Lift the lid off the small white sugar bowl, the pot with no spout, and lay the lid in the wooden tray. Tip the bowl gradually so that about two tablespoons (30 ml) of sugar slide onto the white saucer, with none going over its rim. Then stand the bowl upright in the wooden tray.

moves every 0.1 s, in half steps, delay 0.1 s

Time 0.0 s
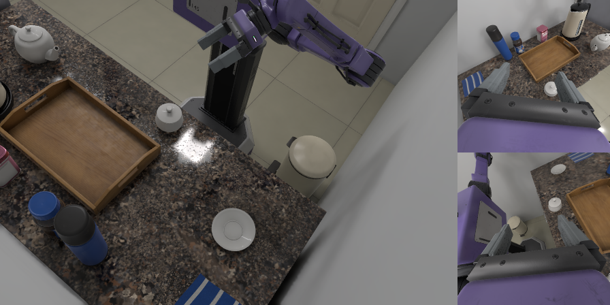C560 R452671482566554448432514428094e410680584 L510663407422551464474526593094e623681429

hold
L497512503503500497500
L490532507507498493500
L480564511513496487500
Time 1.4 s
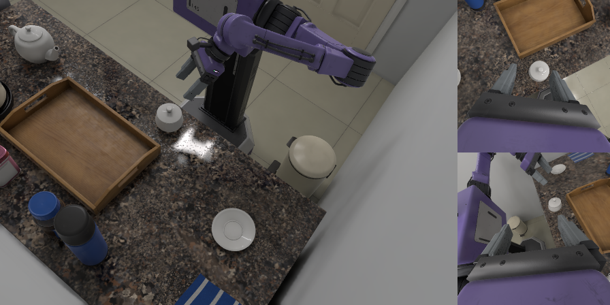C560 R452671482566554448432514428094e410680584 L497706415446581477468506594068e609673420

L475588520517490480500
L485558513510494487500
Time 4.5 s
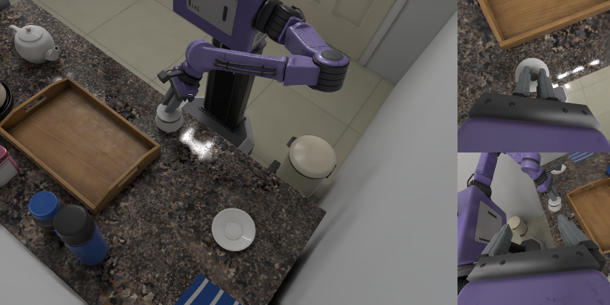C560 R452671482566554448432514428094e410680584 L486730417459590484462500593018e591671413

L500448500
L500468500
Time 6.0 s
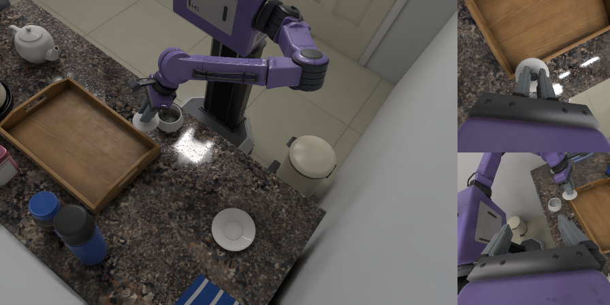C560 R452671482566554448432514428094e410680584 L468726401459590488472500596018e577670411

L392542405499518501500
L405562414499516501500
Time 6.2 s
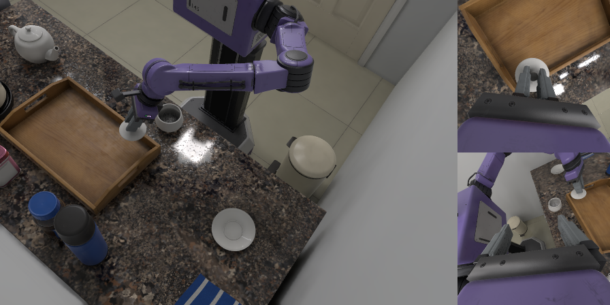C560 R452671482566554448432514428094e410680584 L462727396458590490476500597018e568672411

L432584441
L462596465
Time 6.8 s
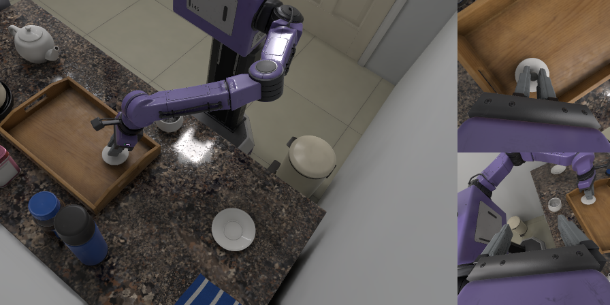C560 R452671482566554448432514428094e410680584 L449745384457590492483500598033e552683411

hold
hold
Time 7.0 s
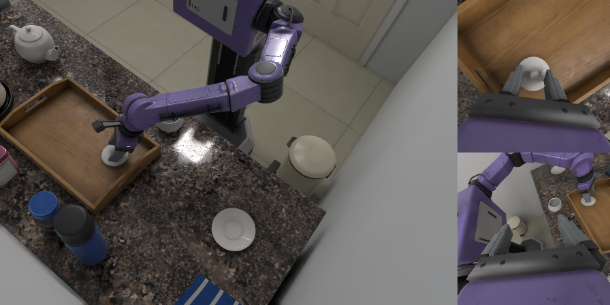C560 R452671482566554448432514428094e410680584 L449747384457590493483500599045e552684411

hold
hold
L504478501500500500503
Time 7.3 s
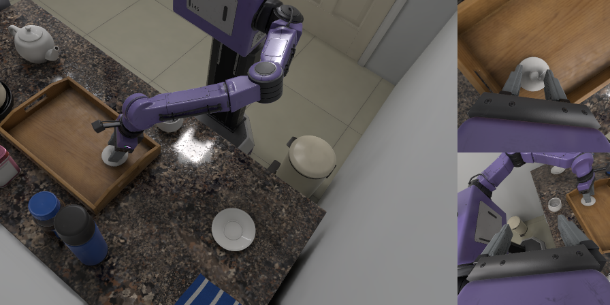C560 R452671482566554448432514428094e410680584 L449747384457590493483500599045e552684411

L509452503500500500510
L517416506500500503500
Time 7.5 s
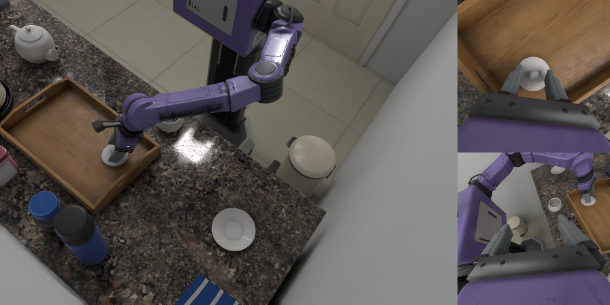C560 R452671482566554448432514428094e410680584 L449746384457590493483500599055e552684411

L528396514500504506508
L553402529501512513500
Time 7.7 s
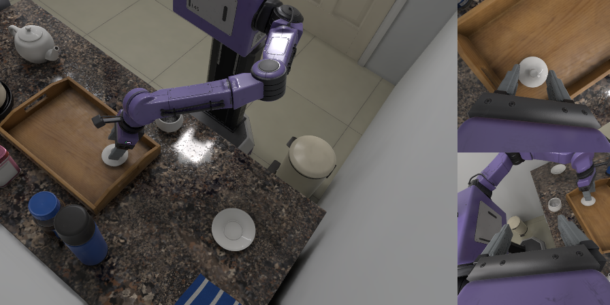C560 R452671482567554448432514428094e410680584 L450740385457590492483500599063e554682411

L575424546502522521507
L595458560503528528500
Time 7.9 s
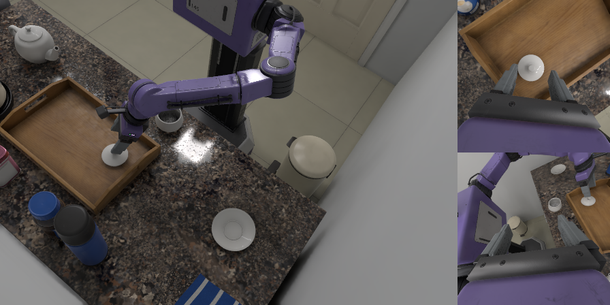C560 R452671482567554448432514428094e410680584 L453732387454588494486500599070e558678410

L605484567504534532507
L611500573504536535500
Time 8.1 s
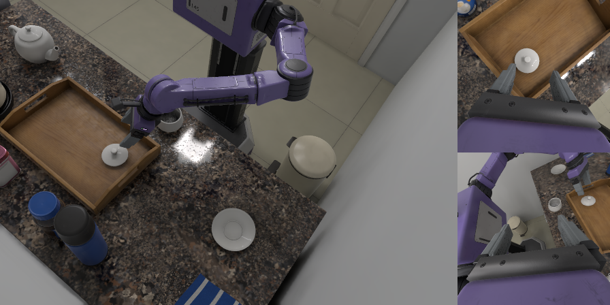C560 R452671482567554448432514428094e410680584 L461729391447585498493499600077e569678409

L611506576504536535507
L611510578504536535500
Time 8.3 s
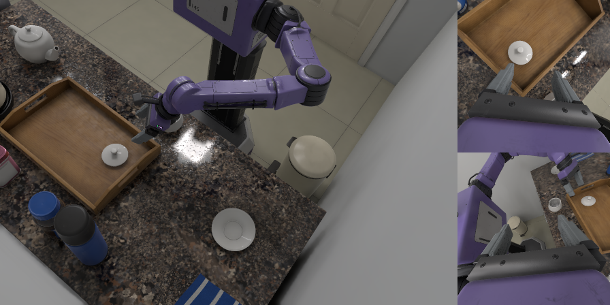C560 R452671482567554448432514428094e410680584 L467729395441581502501498600077e582681409

L609508577504536535509
L609510577504536535500
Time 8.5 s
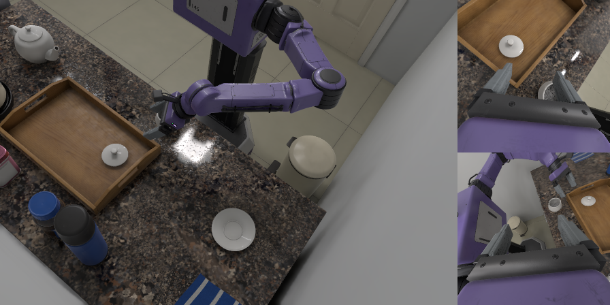C560 R452671482567554448432514428094e410680584 L477729402433573510512497599093e594685411

L604508571503534534500
L587508560503528528500
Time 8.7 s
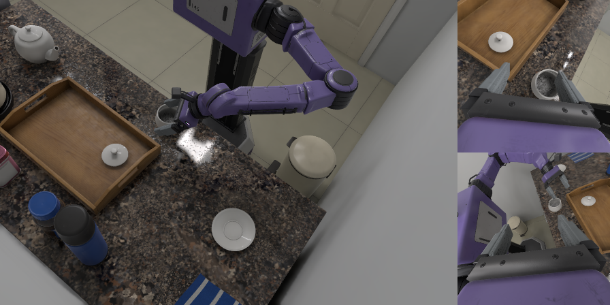C560 R452671482567554448432514428094e410680584 L486730408428567518522498598093e605689414

L565506545503522523500
L540504528
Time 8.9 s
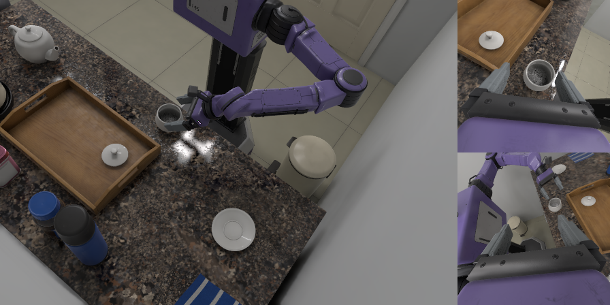C560 R452671482567554448432514428094e410680584 L493730412424561523529500596093e614692419

L521504515501508507500
hold
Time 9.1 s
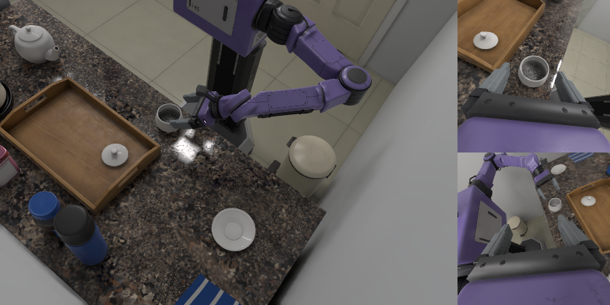C560 R452671482566554448432514428094e410680584 L496731415423558526532500595093e618693423

hold
hold
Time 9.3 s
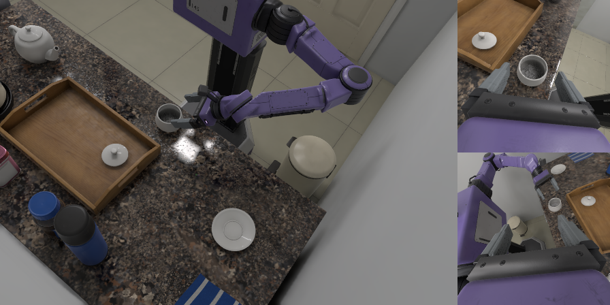C560 R452671482566554448432514428094e410680584 L496731415423557527533500594093e619694423

hold
hold
L490514504500502500500
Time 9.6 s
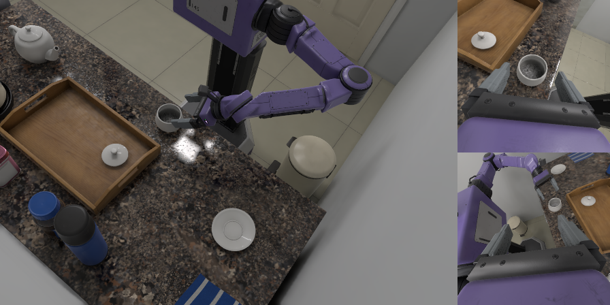C560 R452671482566554448432514428094e410680584 L496731415423557527534500594093e619694423

L480532509
L465558516
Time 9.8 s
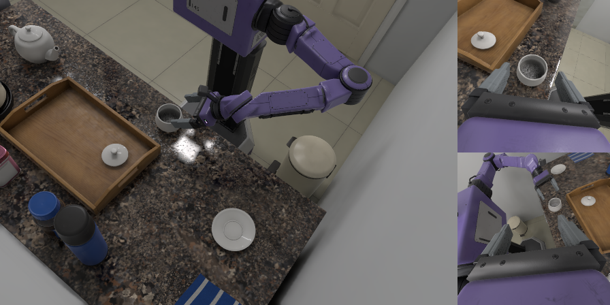C560 R452671482566554448432514428094e410680584 L496732415423557528534500594093e619694423

L455574517
L451580519
